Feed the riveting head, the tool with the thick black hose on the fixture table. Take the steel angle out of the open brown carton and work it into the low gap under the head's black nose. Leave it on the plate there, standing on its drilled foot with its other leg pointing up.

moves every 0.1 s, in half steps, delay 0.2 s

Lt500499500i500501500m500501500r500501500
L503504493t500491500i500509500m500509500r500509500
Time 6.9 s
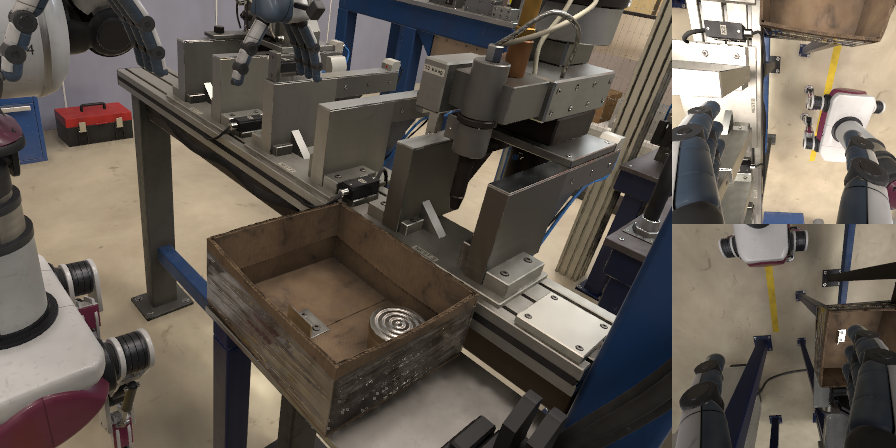C529 R436543398500600500576500565126t500425645i523574647m500574647r477574647e357479388 L483560475500600500424500435126t500576645i523426647m500426647r477426647e411471457

L504508485503500500500t500488500i500512500m500512500r500512500
L512518469507500503500t500489500i500511500m500511500r500511500e510510480
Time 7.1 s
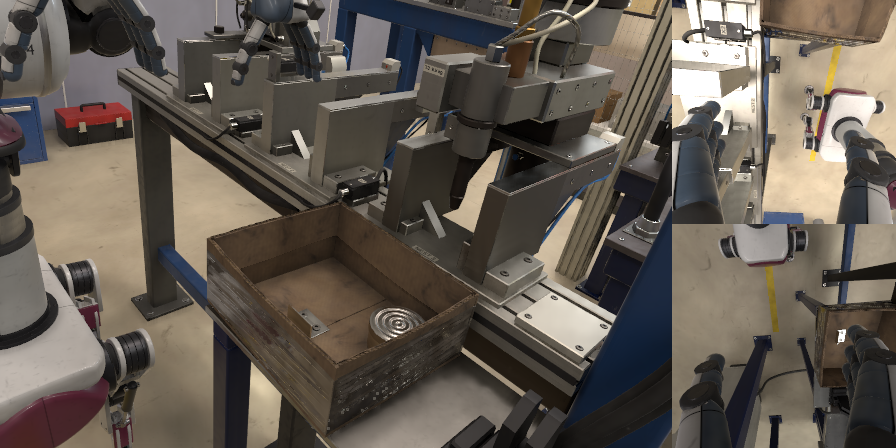C529 R436543398500600500576500565126t500425645i523574647m500574647r477574647e357479388 L483560475500600500424500435126t500575645i523427647m500427647r477427647e411471457

L518526450511500502500t500491500i500511500m500511500r500511500e518516474
L524538434514500502500t500493500i500511500m500511500r500511500e526522464
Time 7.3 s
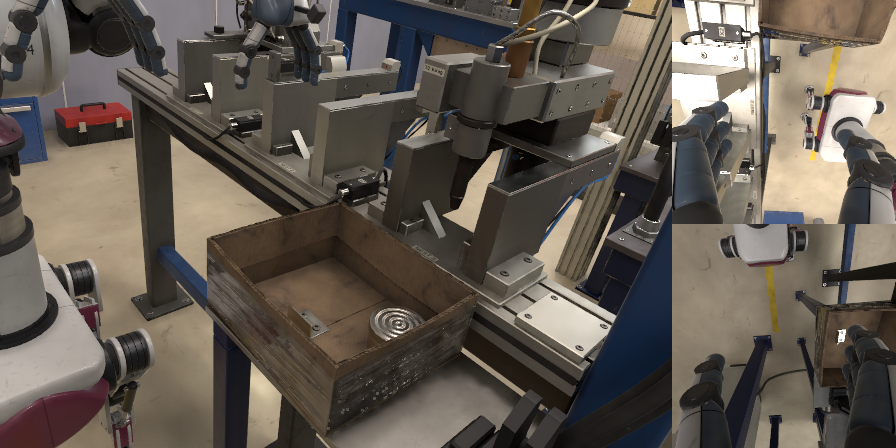C529 R436543398500600500576500565126t500425645i523574647m500574647r477574647e357479388 L483561473500600502424501435113t500567645i523436647m500436647r477436647e412471456

L529544420516498501500t500494500i500511500m500511500r500511500e532526459
L530548412516498501500t500494500i500511500m500511500r500511500e538534453
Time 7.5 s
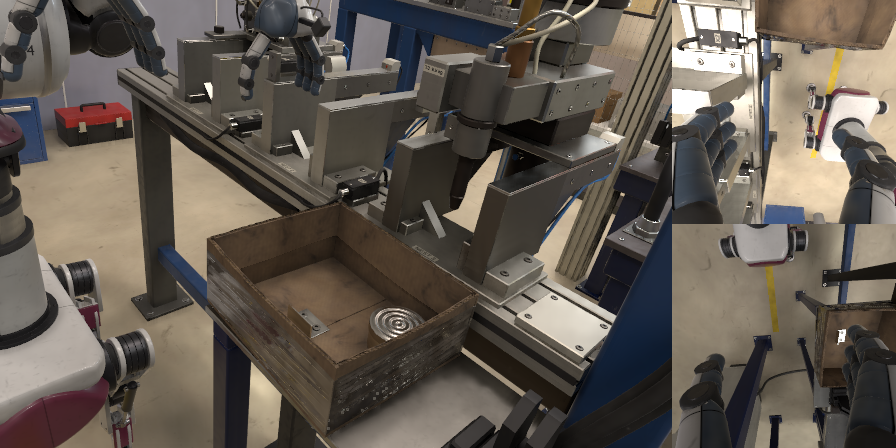C529 R436543398500600500576500565126t500425645i523574647m500574647r477574647e357479388 L486564467499600506424503435103t500562646i523442647m500442647r477442647e414473453

L532548411517500503500t500493499i500511500m500511500r500511500e543540454
L530550409517500503500t500492499i500511500m500511500r500511500e545546453
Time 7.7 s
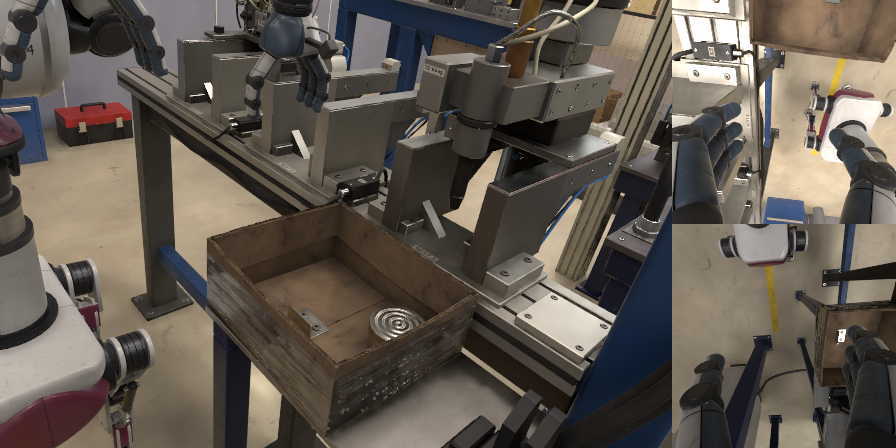C529 R436543398500600500576500565126t500425645i523574647m500574647r477574647e357479388 L489569458498599513425507434093t500559646i523448647m500448647r477448647e417476448

L533550409516500501500t500491499i500511500m500511500r500511500e551546461
L532550411516500501500t500491500i500512500m500512500r500512500e558548468
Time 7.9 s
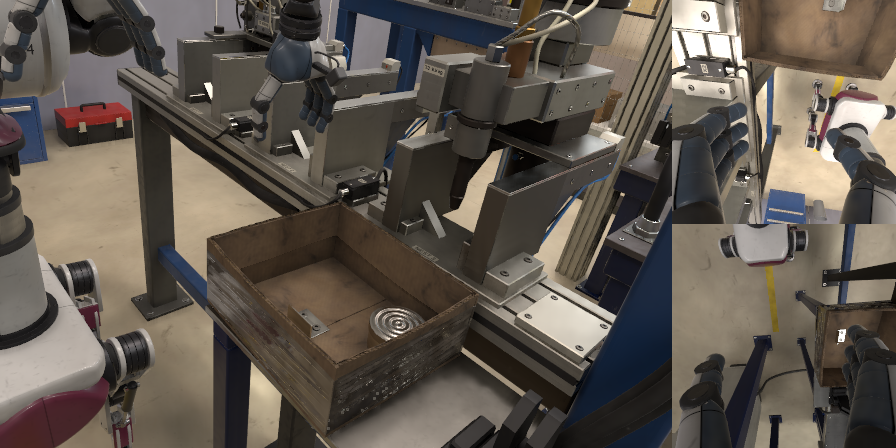C529 R436544398500600500576500565126t500425645i523574647m500574647r477574647e357479388 L492574448496598520425510435083t500555645i523455647m500455647r477455647e422481443

L532550411514498502500t500490500i500512500m500512500r500512500e556560462
L530550412515498504500t500490500i500512500m500512500r500512500e559566465
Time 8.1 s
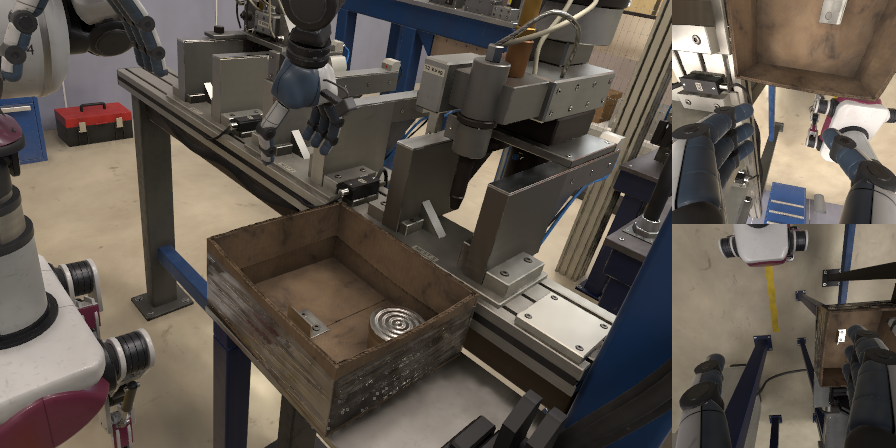C529 R436543398500600500576500565126t500425645i523574647m500574647r477574647e357479388 L496580439495597526425514436072t500550645i523461647m500461647r477461647e427486438

L530552412517500503500t500490500i500506500m500506500r500506500e558580461
L527554418514500502500t500489500i500506500m500506500r500506500
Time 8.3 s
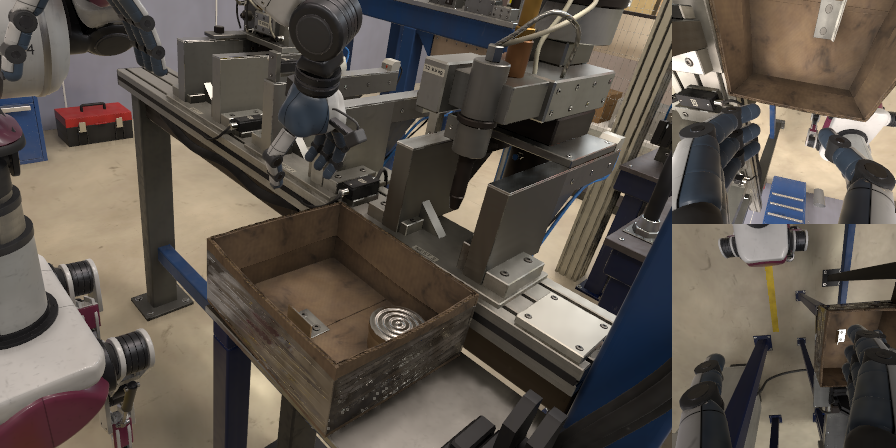C529 R436543398500600500576500565126t500425645i523574647m500574647r477574647e357479388 L499585429494595531425516436060t500545645i523468647m500468647r477468647e433492434

L520560429511500502500t500488500
L513564439510500500500t500488500e537584473
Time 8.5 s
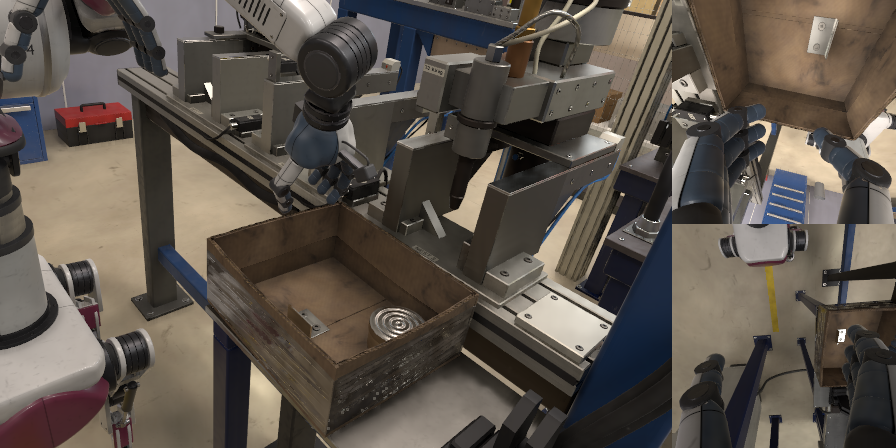C529 R436543398500600500576500565126t500425645i523574647m500574647r477574647e357479388 L502590420493592538425520437050t500540645i523473647m500473647r477473647e440501430

L507570448507500500500t500496499i500503499m500503499r500503499e538576485
L501572457504500499500t500489497i500507498m500507498r500507498e533568491
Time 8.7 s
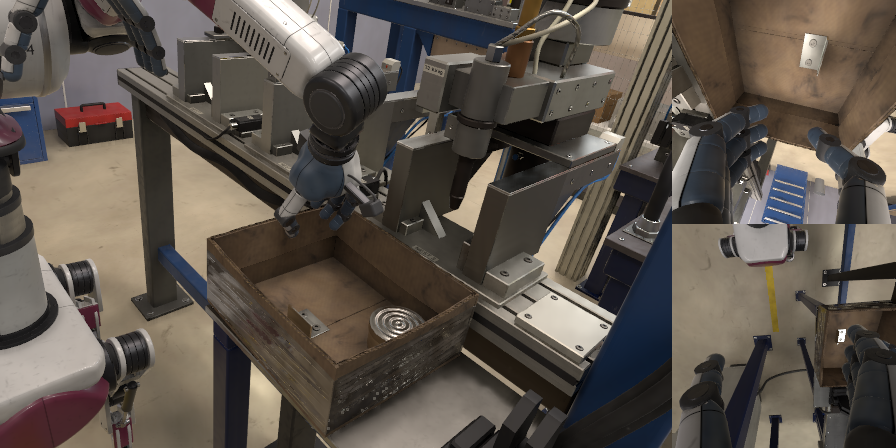C529 R436543398500600500576500565126t500425645i523574647m500574647r477574647e357479388 L504597413492590542425522438041t500534645i523475647m500475647r477475647e444511426

L498570467503500500500t500497499i500501499m500501499r500501499e532562497
L495564476t500491498i500503499m500503499r500503499e526550501
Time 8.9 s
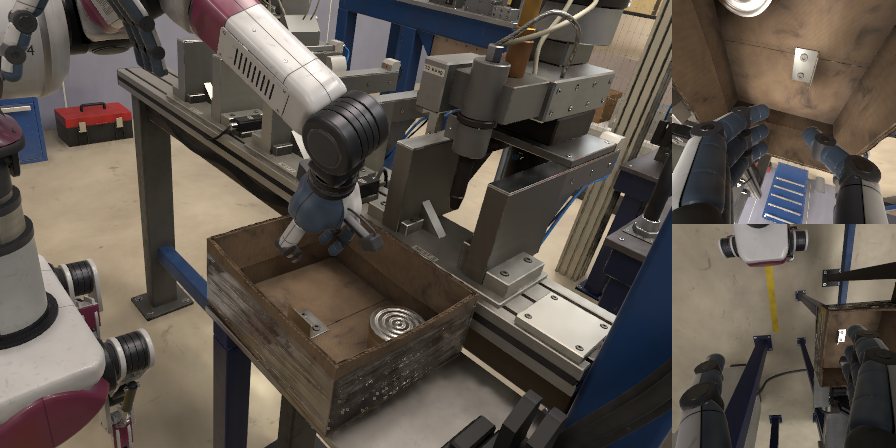C529 R436543398500600500576500565126t500425645i523574647m500574647r477574647e357479388 L504604407492589544425524438036t500530645i523476647m500476647r477476647e449519424

L494556485t500500501i500496501m500496501r500496501e518538502
L493540490e509524499
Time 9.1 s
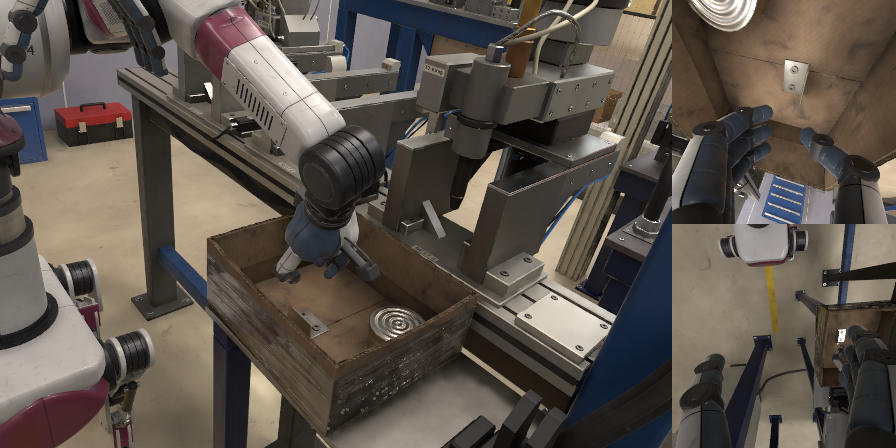C529 R436543398500600500576500565126t500425645i523574647m500574647r477574647e357479388 L504612404491588546425524439029t500526644i523479646m500479646r477479646e452526424

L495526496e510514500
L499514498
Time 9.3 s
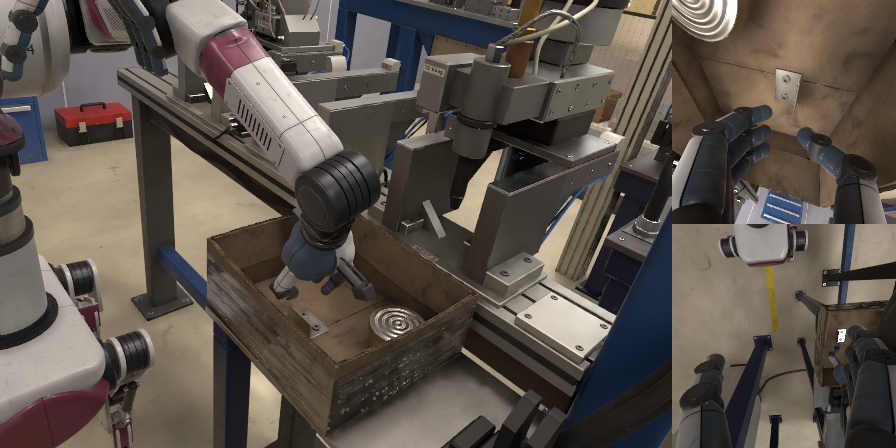C529 R436543398500600500576500565126t500425645i523574647m500574647r477574647e357479388 L503617403491589546425524439028t500524644i523478646m500478646r477478646e454531424

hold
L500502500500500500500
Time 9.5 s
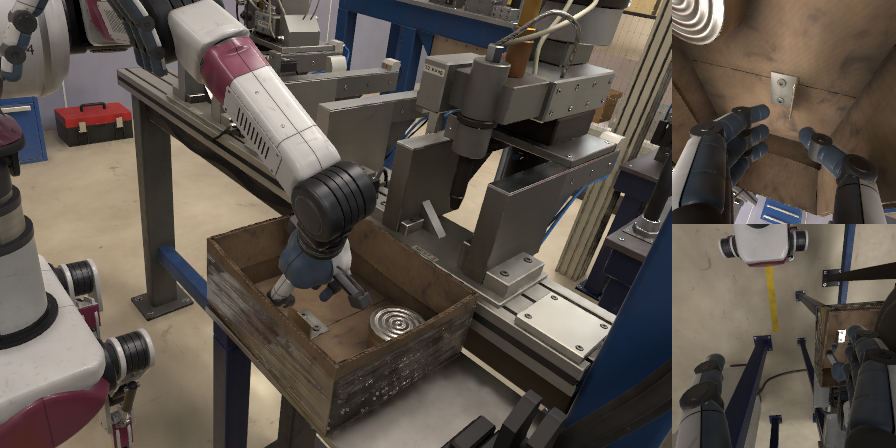C529 R436543398500600500576500565126t500425645i523574647m500574647r477574647e357479388 L503619402491589546425524439032t500525644i523476646m500476646r477476646e455533424

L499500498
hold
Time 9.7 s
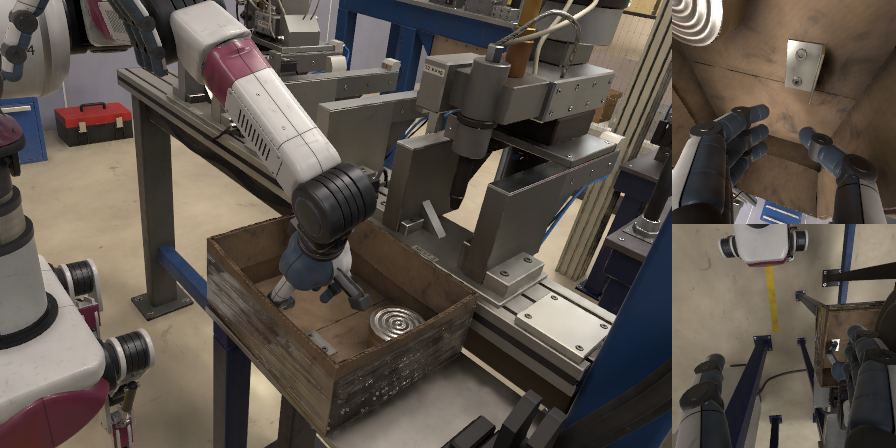C529 R436543398500600500576500565126t500425645i523574647m500574647r477574647e357479388 L503620402491589545425524439032t500525645i523476647m500476647r477476647e455533424

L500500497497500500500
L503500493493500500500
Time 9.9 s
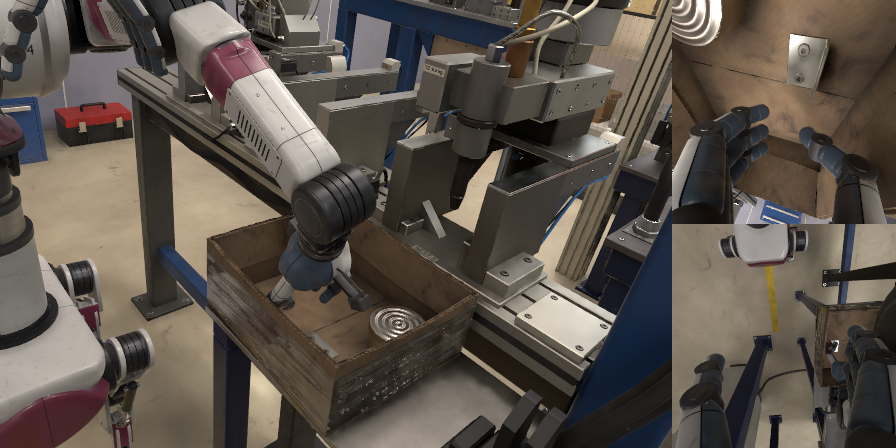C529 R436543398500600500576500565126t500425645i523574647m500574647r477574647e357479388 L503620402491589545425524439032t500526645i523476647m500476647r477476647e455533424

L505498486484500502500
L508498480475500503500
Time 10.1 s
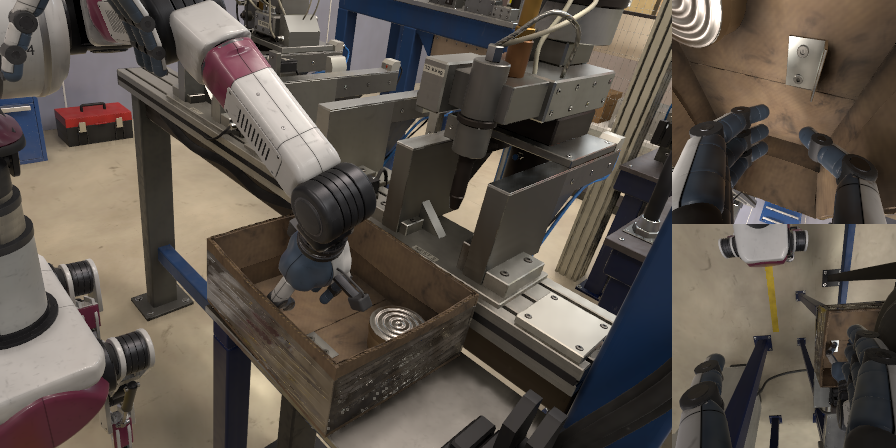C529 R436543398500600500576500565126t500425645i523574647m500574647r477574647e357479388 L503620402491589544425523438032t500526645i523476647m500476647r477476647e455533424

L512498472467500502500
L514500465458500503500
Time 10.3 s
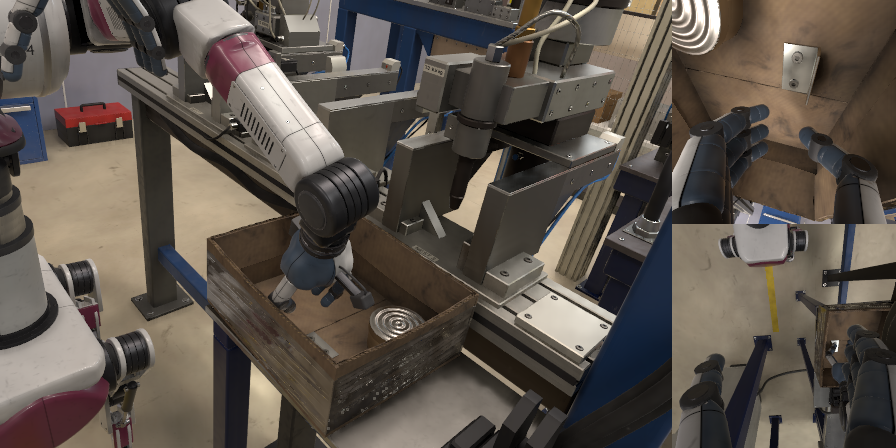C529 R436543398500600500576500565126t500425645i523574647m500574647r477574647e357479388 L504620400491592538425518437032t500526645i523476647m500476647r477476647e456531425

L514500465458500503500
L512500469462498503500
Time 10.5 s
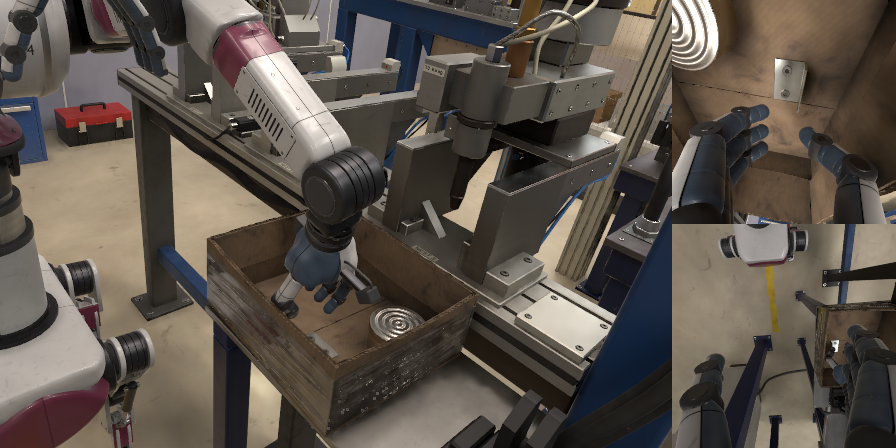C529 R436543398500600500576500565126t500425645i523574647m500574647r477574647e357479388 L505620396490596526424509435032t500525645i523476647m500476647r477476647e457528427

L510500476472498503500
L507498485481500501500t500501501
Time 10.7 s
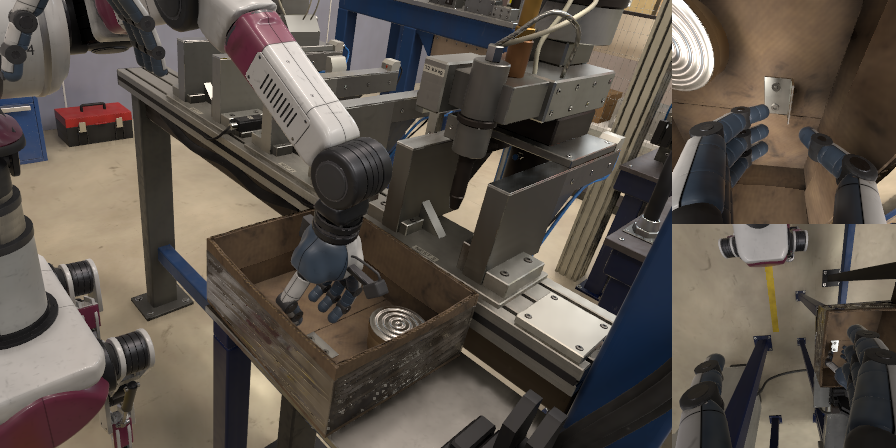C529 R436543398500600500576500565126t500425645i523574647m500574647r477574647e357479388 L506620393489599511424498434032t500525645i523476647m500476647r477476647e460524431

L504500492488500501500
hold
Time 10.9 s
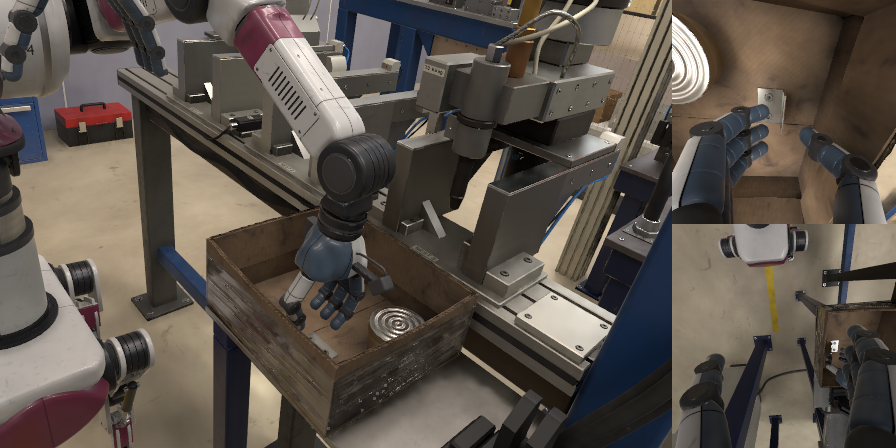C529 R436543398500600500576500565126t500425645i523574647m500574647r477574647e357479388 L507620390488599502425492435032t500526645i523476647m500476647r477476647e462522434

hold
Lt500498500i500501500m500501500r500501500
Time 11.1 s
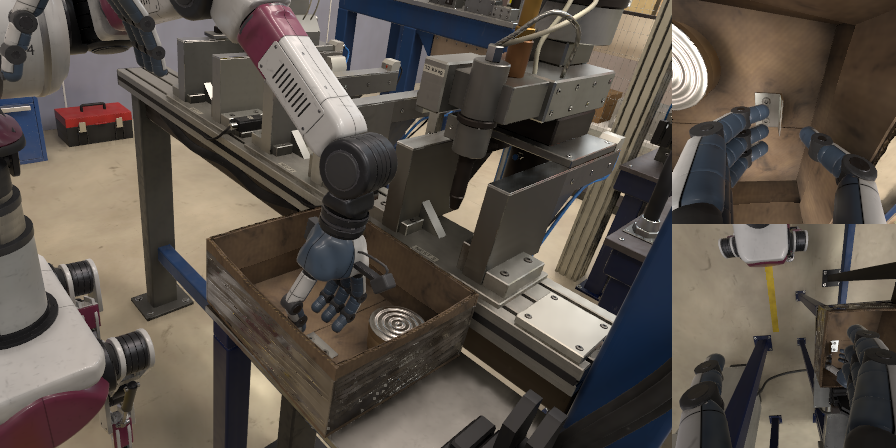C529 R436543398500600500576500565126t500425645i523574647m500574647r477574647e357479388 L508620389487599498425489435033t500526645i523476647m500476647r477476647e463522435

L498508501t500496499
L498518501t500488496i500506499m500506499r500506499
L497530502t500497499i500501500m500501500r500501500
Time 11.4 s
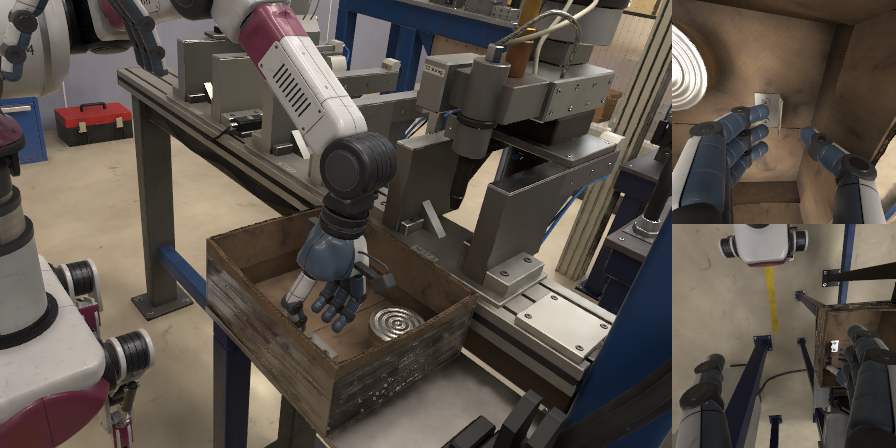C529 R436543398500600500576500565126t500425645i523574647m500574647r477574647e357479388 L508620389487599498425489435033t500526645i523476647m500476647r477476647e463522435

L498540501t500489497i500506499m500506499r500506499
L498542501t500502501i500502500m500502500r500502500
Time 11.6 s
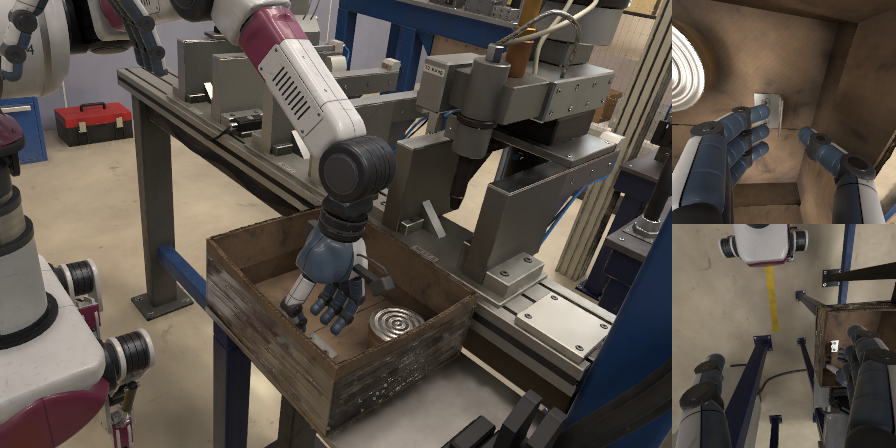C529 R436543398500600500576500565126t500425645i523574647m500574647r477574647e357479388 L507622389487599498425489435028t500523645i523477646m500477646r477477646e464523435

L498536501t500496499i500503499m500503499r500503499
L500524500t500490497i500506499m500506499r500506499
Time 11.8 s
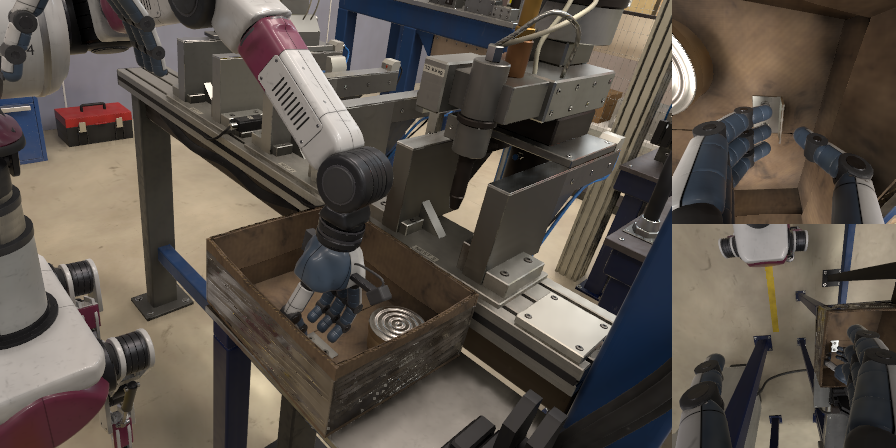C529 R436543398500600500576500565126t500425645i523574647m500574647r477574647e357479388 L507626390487599498425489435023t500519643i523479646m500479646r477479646e464525434

L500514500t500503502i500500501m500500501r500500501
L500508500t500506502
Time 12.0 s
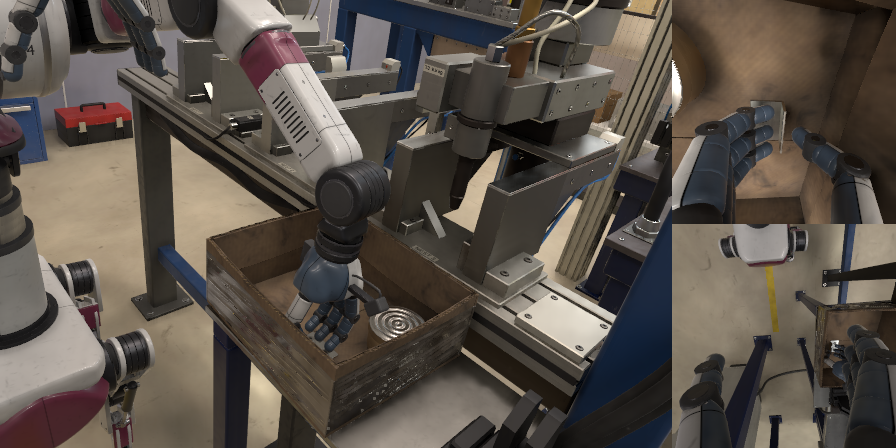C529 R436543398500600500576500565126t500425645i523574647m500574647r477574647e357479388 L507630390487599498425489435019t500518643i523481646m500481646r477481646e465528434

Lt500508503i500497501m500497501r500497501
hold
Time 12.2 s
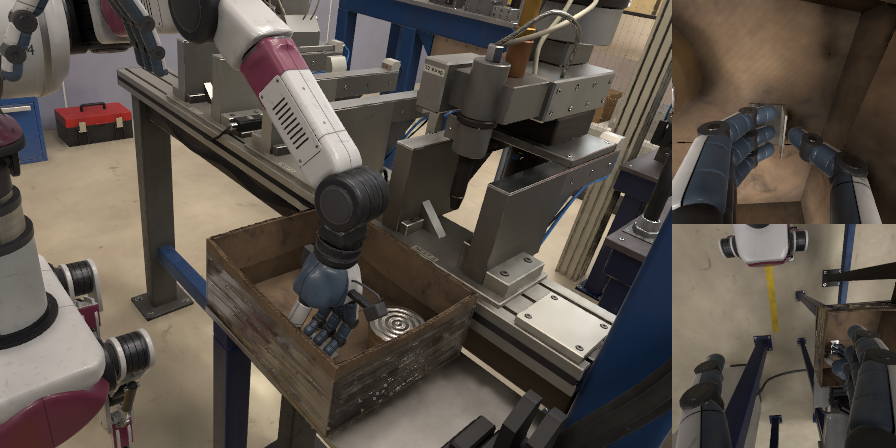C529 R436543398500600500576500565126t500425645i523574647m500574647r477574647e357479388 L507632390487599498425489435012t500513642i523484646m500484646r477484646e465529434

Lt500503501
Lt500497500i500504500m500504500r500504500
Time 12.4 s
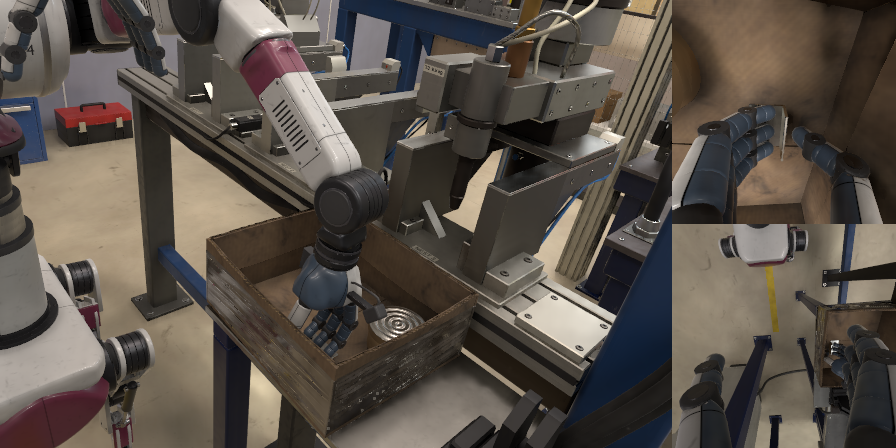C529 R436543398500600500576500565126t500425645i523574647m500574647r477574647e357479388 L507632390487599498425489435020t500519644i523482647m500482647r477482647e465529434

Lt500495500i500505500m500505500r500505500
Li500505500m500505500r500505500
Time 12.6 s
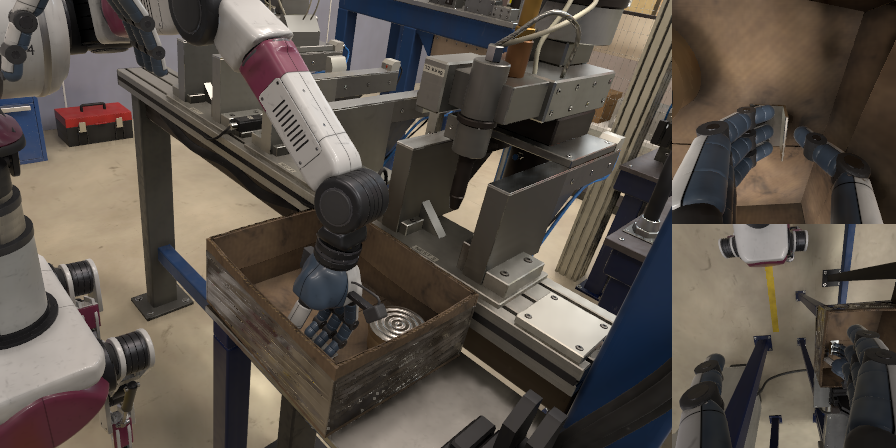C529 R436543398500600500576500565126t500425645i523574647m500574647r477574647e357479388 L507632390487599498425489435022t500520645i523481647m500481647r477481647e465529434

Lt500495500i500505500m500505500r500505500
Lt500495500i500505500m500505500r500505500
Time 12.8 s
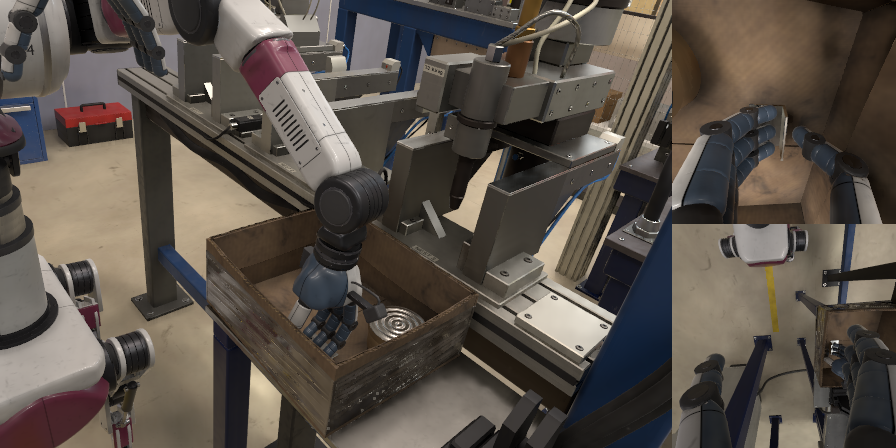C529 R436543398500600500576500565126t500425645i523574647m500574647r477574647e357479388 L507632390487599498425489435016t500517645i523484647m500484647r477484647e465529434

Lt500495500i500505500m500505500r500505500
Lt500495500i500505500m500505500r500505500
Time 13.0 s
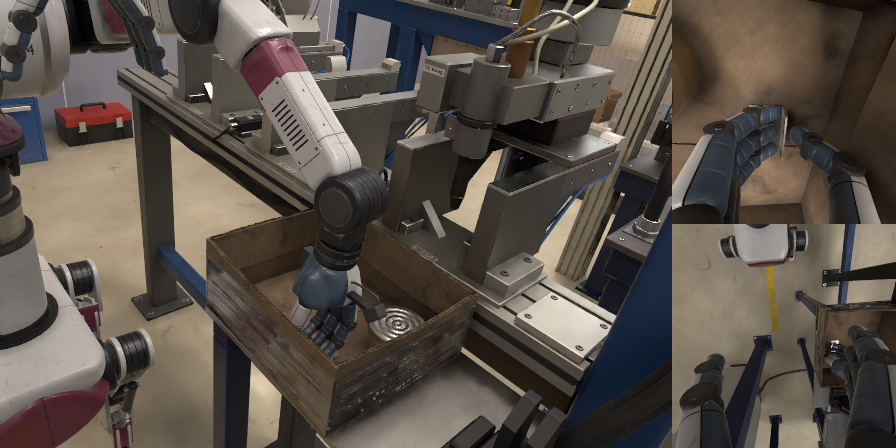C529 R436543398500600500576500565126t500425645i523574647m500574647r477574647e357479388 L507632390487599498425489435011t500515645i523487647m500487647r477487647e465529434

Lt500495500i500505500m500505500r500505500
Lt500495500i500505500m500505500r500505500
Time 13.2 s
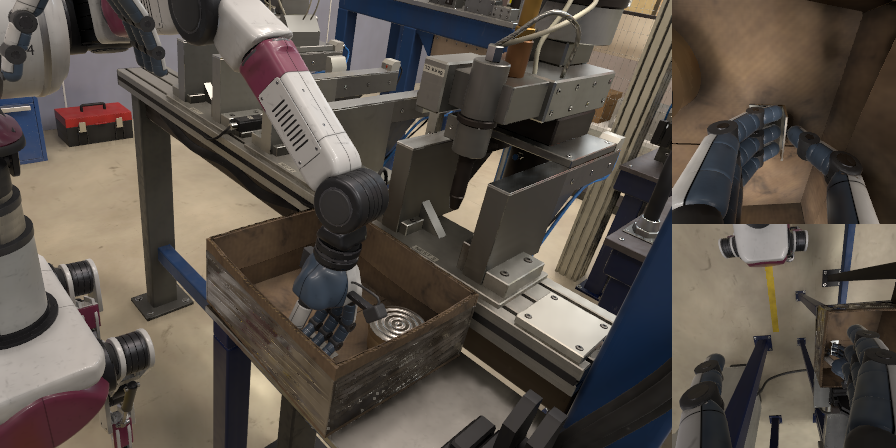C529 R436543398500600500576500565126t500425645i523574647m500574647r477574647e357479388 L507632390487599498425489435005t500512645i523490647m500490647r477490647e465529434

Lt500499500i500501500m500501500r500501500
Lt500495497i500502498m500502498r500502498
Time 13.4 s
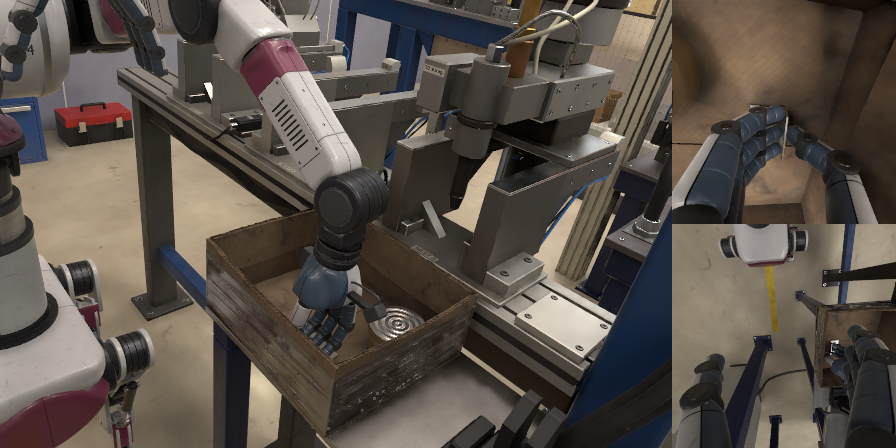C529 R436543398500600500576500565126t500425645i523574647m500574647r477574647e357479388 L507632390487599498425489435001t500510645i523492647m500492647r477492647e465529434

Lt500491495i500504497m500504497r500504497
Lt500489494i500505497m500505497r500505497
L500500503504500499500t500490495r500505498
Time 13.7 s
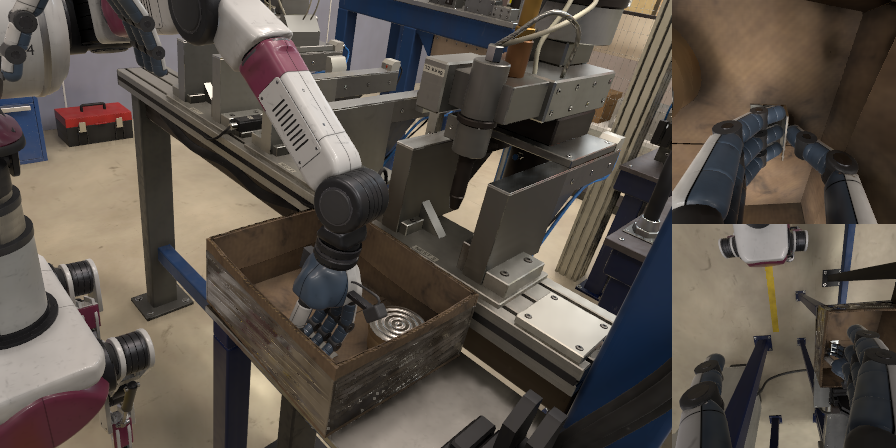C529 R436543398500600500576500565126t500425645i523574647m500574647r477574647e357479388 L507632390487599498425489435000t500510645i523492647m500492647r477492647e465529434

L499500508512500499500i500505498m500505498
L498500518519500499500t500491496
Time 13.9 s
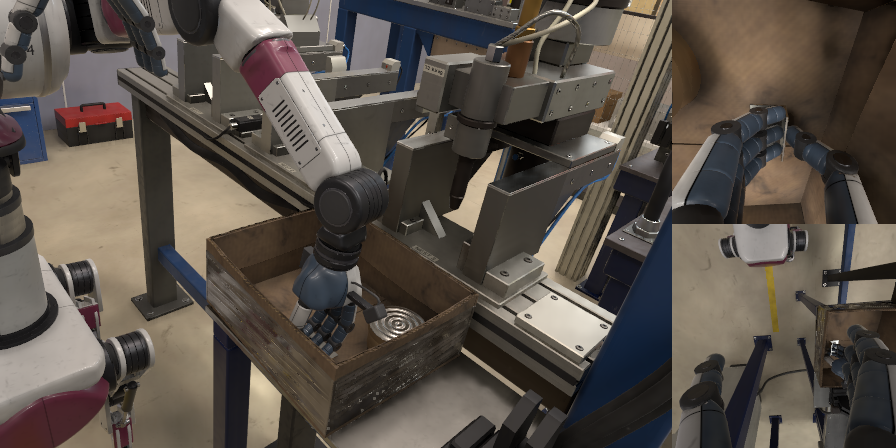C529 R436543398500600500576500565126t500425645i523574647m500574647r477574647e357479388 L507632390487599499425490435000t500509644i523492646m500492646r477492646e465529434

L499502526528500497500r500506498
L497502530538500497500
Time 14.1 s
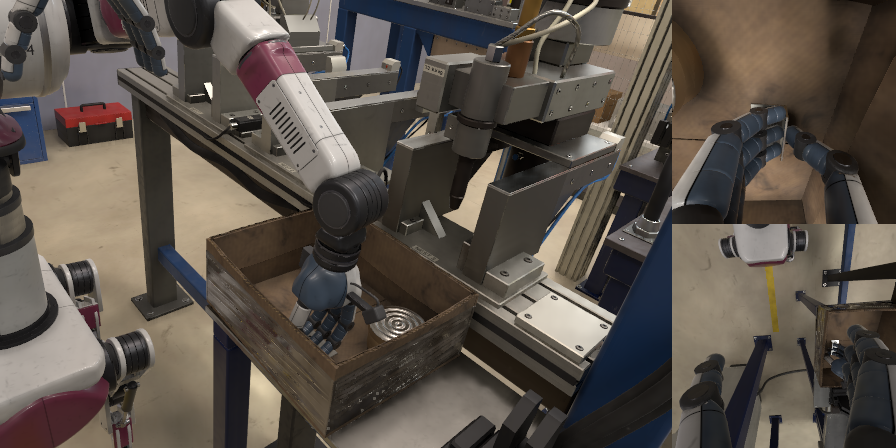C529 R436543398500600500576500565126t500425645i523574647m500574647r477574647e357479388 L507632391488599504425493434000t500509644i523493646m500492646r477492646e464530432

L495500531543498498500
L497498527540498498500
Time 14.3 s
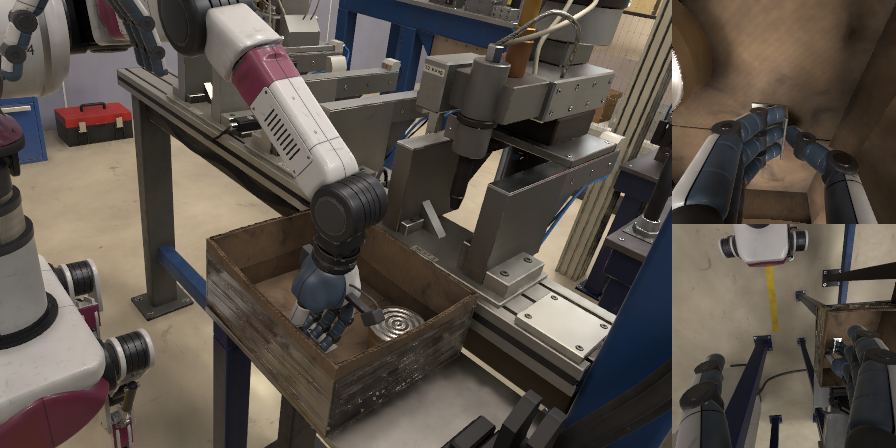C529 R436543398500600500576500565126t500425645i523574647m500574647r477574647e357479388 L507632394489598515425501434000t500509644i523493646m500492646r477492647e463532430

L500492520535498497500
L498486511526498498500
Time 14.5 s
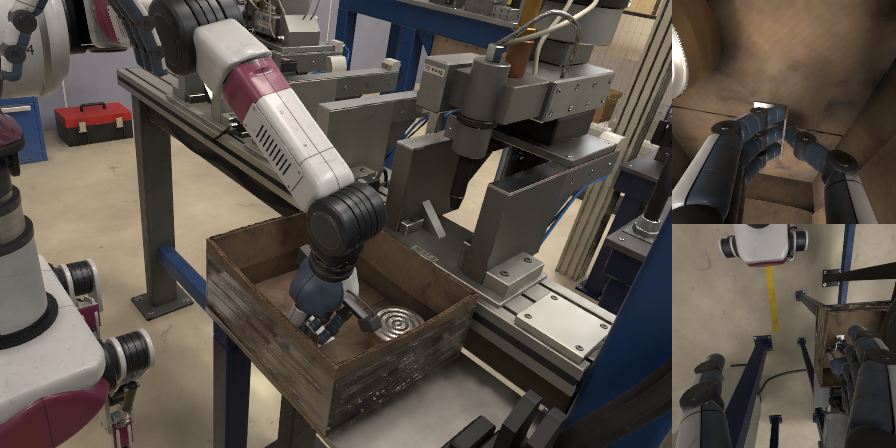C529 R436543398500600500576500565126t500425645i523574647m500574647r477574647e357479388 L507632398489595530426512434000t500509644i523493646m500492646r477492647e460537427

L498482504516498498500
L498484501509498499500
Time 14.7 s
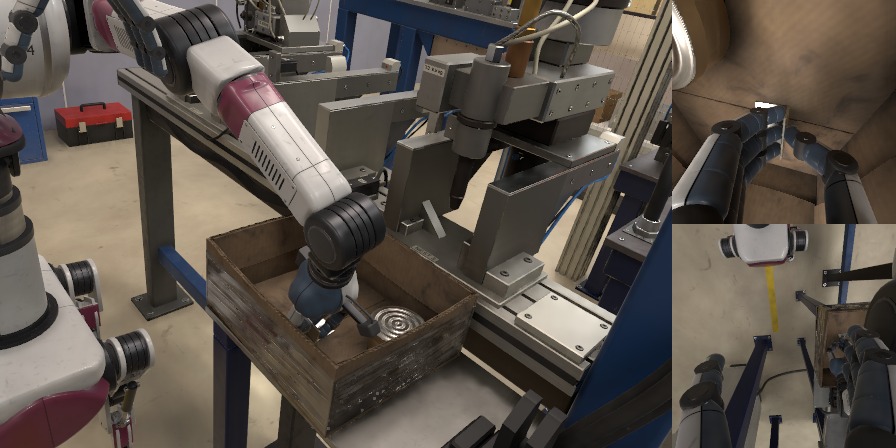C529 R436544398500600500576500565126t500425645i523574647m500574647r477574647e357479388 L507631400490591540426520436000t500509644i523493646m500492646r477492647e459543425

L500488500
L500494500
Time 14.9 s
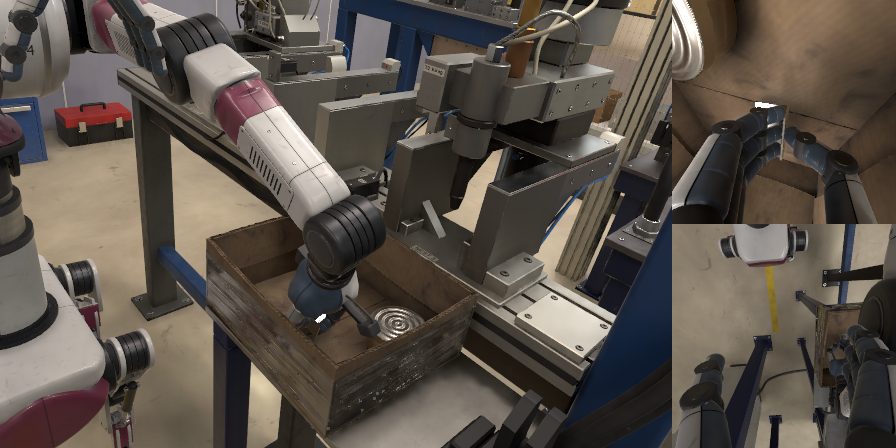C529 R436543398500600500576500565126t500425645i523574647m500574647r477574647e357479388 L506629400490589544427524436000t500509644i523493646m500492646r477492647e459546425

hold
hold
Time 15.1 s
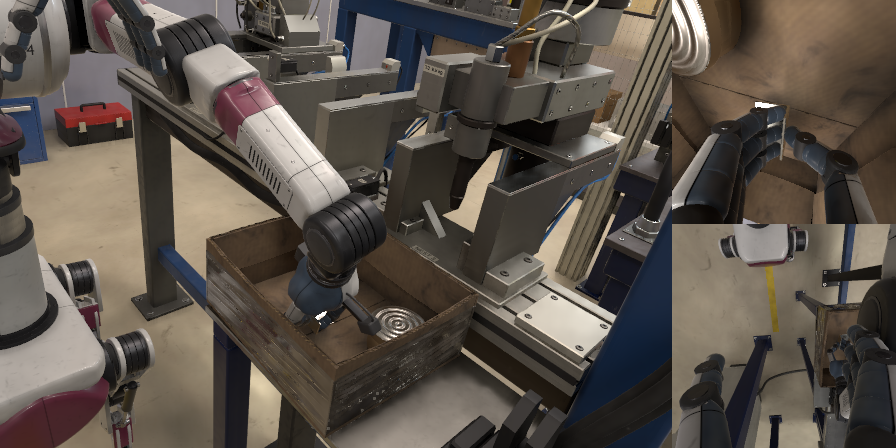C529 R436543398500600500576500565126t500425645i523574647m500574647r477574647e357479388 L506628400490589545427525436000t500509644i523493646m500492646r477492647e459546425

hold
L500502503493502497500
L499506506484504495500
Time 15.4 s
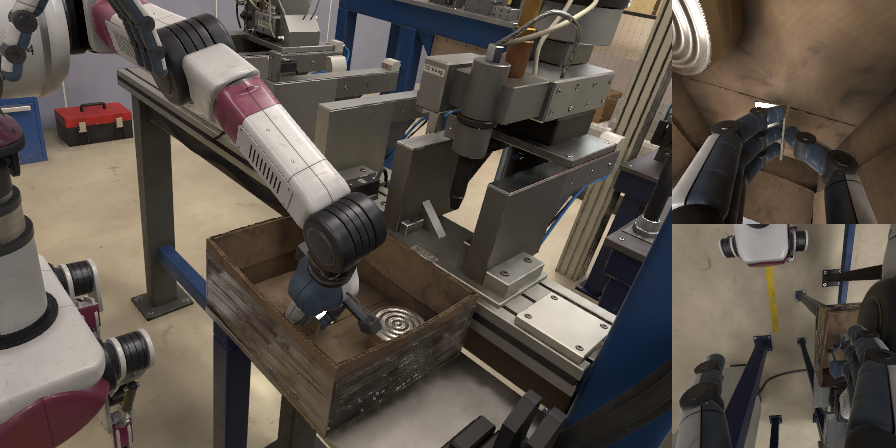C529 R436543398500600500576500565126t500425645i523574647m500574647r477574647e357479388 L506627400490589545427525436000t500509644i523493646m500492646r477492647e459546425

L495510511472506488500
L495514514465508486500
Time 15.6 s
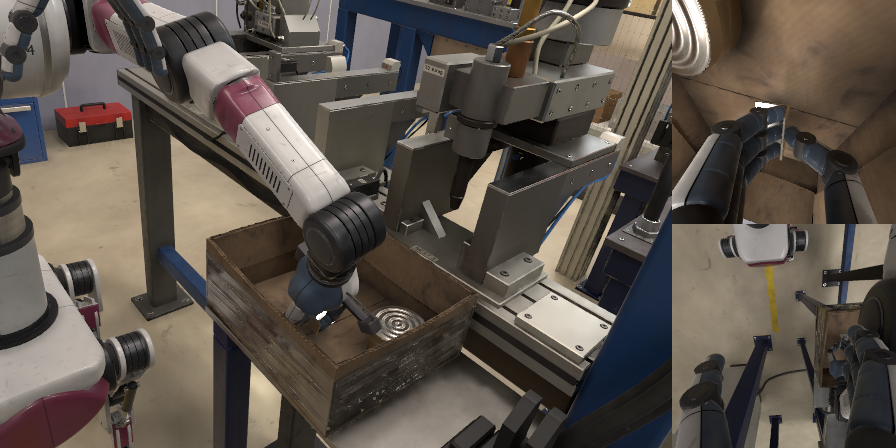C529 R436544398500600500576500565126t500425645i523574647m500574647r477574647e357479388 L506628400491589544427524436000t500509644i523493646m500492646r477492647e458544425

L495514514469506488500
L497514510476504490500r500507496
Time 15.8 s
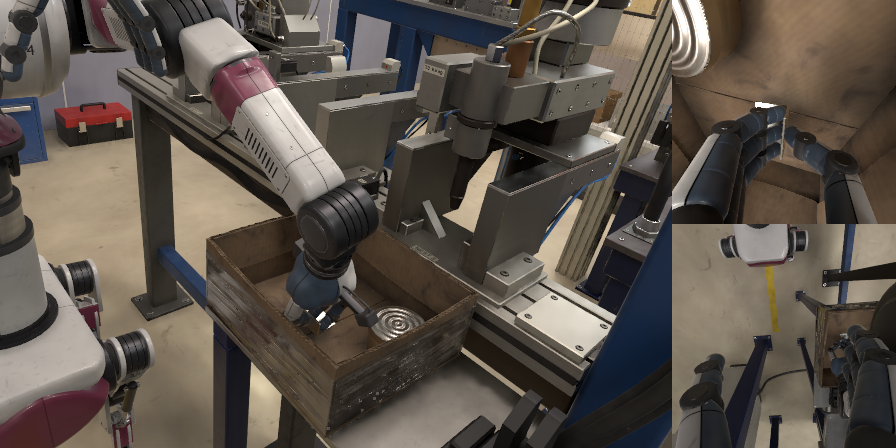C529 R436543398500600500576500565126t500425645i523574647m500574647r477574647e357479388 L506629401495594535426520436000t500509644i523493646m500492646r477492647e457534425

L499512506486502495500
L501506502
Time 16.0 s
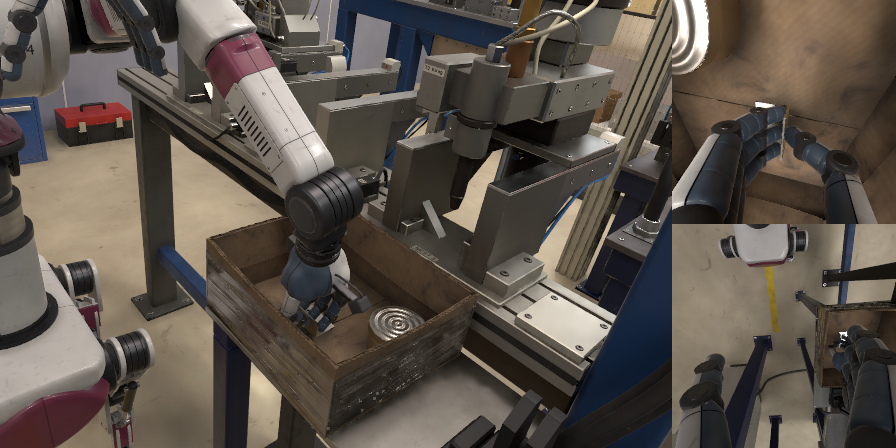C529 R436543398500600500576500565126t500425645i523574647m500574647r477574647e357479388 L506631402501597524425516435000t500509644i523493646m500492646r477492647e455525426

L500504500
hold
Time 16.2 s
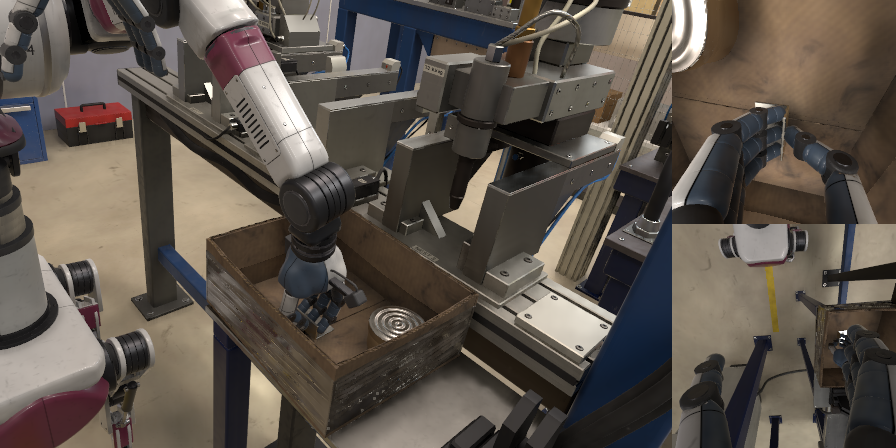C529 R436543398500600500576500565126t500425645i523574647m500574647r477574647e357479388 L506632403503598518425514435000t500509644i523492646m500492646r477493646e456523428

hold
L500502500t500496498i500503499m500503499r500503499
Lt500501500i500501500m500501500r500501500
L500500500t500502500i500498500m500498500r500499500
L500498500t500503500i500497500m500497500r500497500
L502498499510498503500t500503500i500496500m500496500r500496500
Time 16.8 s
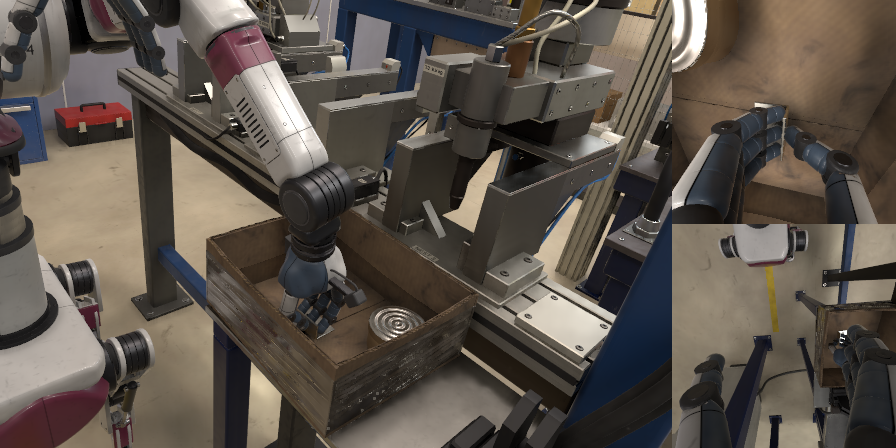C529 R436543398500600500576500565126t500425645i523574647m500574647r477574647e357479388 L506632403503598518425514435000t500510644i523492646m500492646r477492646e456523428

L502496499519496509500t500508500i500492500m500492500r500492500
L502500496525496511500
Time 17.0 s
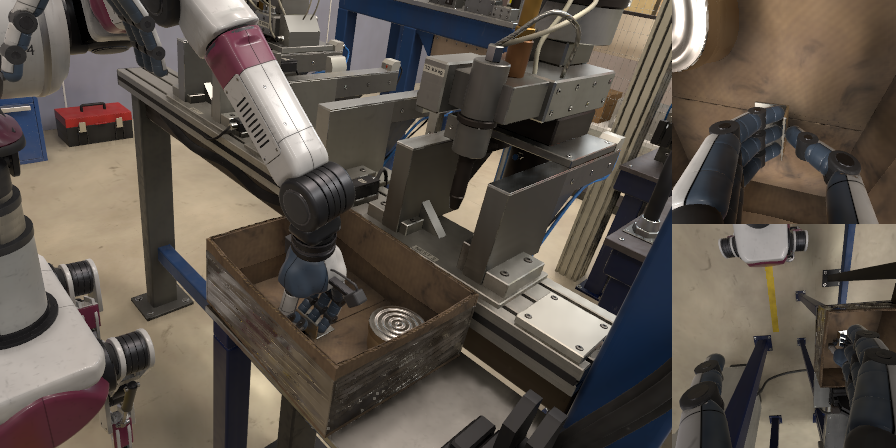C529 R436543398500600500576500565126t500425645i523574647m500574647r477574647e357479388 L506632403503598519425514435003t500511644i523490646m500490646r477491646e456522428

L504502495528496512500
L504502495530494511500
